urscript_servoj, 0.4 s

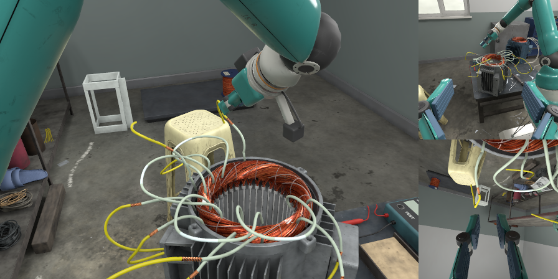R joints 71 10 102 54 58 48, 359 -572 483, 75 17 -63, -36 91 -19, 26. L joints 3 26 85 57 94 66, 465 70 673, -22 -96 -16, -97 23 -4, 96. Torso joints 515. Camera -175 -411 739, 84 -17 -52, -23 -97 -4
servoj([1.2315, 0.1711, 1.7753, 0.9478, 1.0203, 0.8311]) # right
rq_move(187) # right
servoj([0.0522, 0.4499, 1.4878, 0.9985, 1.6484, 1.1494]) # left
rq_move(0) # left
set_torso([0.515])

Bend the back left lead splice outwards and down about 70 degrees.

servoj([1.0771, 0.2071, 1.7535, 0.6949, 0.7213, 1.0622]) # right
servoj([0.0523, 0.4501, 1.4873, 0.9983, 1.6494, 1.1494]) # left
